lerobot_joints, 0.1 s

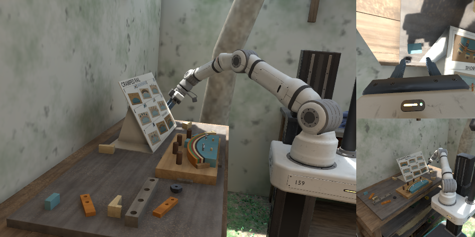R joints 131 63 52 40 55 95, -360 -671 88, 24 -54 -81, 91 40 0, 55. Torso joints 469. Base. Camera 1165 -223 457, -94 -23 -25, -26 96 7
{"j1.pos": 130.7, "j2.pos": 62.8, "j3.pos": 51.9, "j4.pos": 40.4, "j5.pos": 55.3, "j6.pos": 94.7, "grip.pos": 50, "t1.pos": 469.0, "forward.pos": 0.0, "left.pos": 0.0, "turn_left.pos": 0.0}

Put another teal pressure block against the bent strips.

{"j1.pos": 130.6, "j2.pos": 63.1, "j3.pos": 51.8, "j4.pos": 40.4, "j5.pos": 55.1, "j6.pos": 94.5, "grip.pos": 50, "t1.pos": 468.9, "forward.pos": 0.2, "left.pos": 0.0, "turn_left.pos": 0.0}
